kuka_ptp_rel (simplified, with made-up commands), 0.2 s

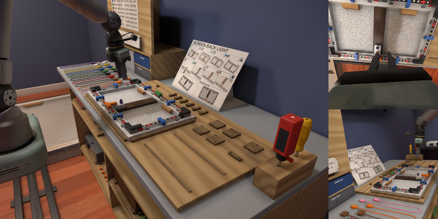R joints -51 16 -46 114 16 48 -14, 494 84 190, 14 2 -99, 18 -98 0, 22. Torso joints 453. Camera 133 -839 502, 47 76 -44, 85 -53 0

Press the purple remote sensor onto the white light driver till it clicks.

END
